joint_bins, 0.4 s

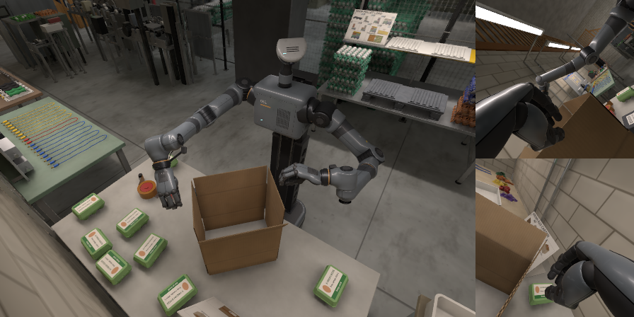R joints 78 24 -31 48 73 -71 -14, 768 -44 410, -2 19 -98, 71 70 12, 11, tips 17 33 124, 25 60 125, 6 60 124, -14 61 121. L joints -9 59 15 111 -47 61 105, 457 241 421, 36 -60 -72, -22 69 -69, 11, tips 17 -33 124, 25 -60 125, 6 -60 125, -14 -61 121. Torso joints 746. Base. Camera 1077 496 1154, -57 -45 -68, -59 81 -4

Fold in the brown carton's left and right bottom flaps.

120 126 123 140 118 135 135 29 128 128 128 128 128 128 128 128 128 128 128 128 106 162 145 139 101 127 143 29 128 128 128 128 128 128 128 128 128 128 128 128 128 128 128 128
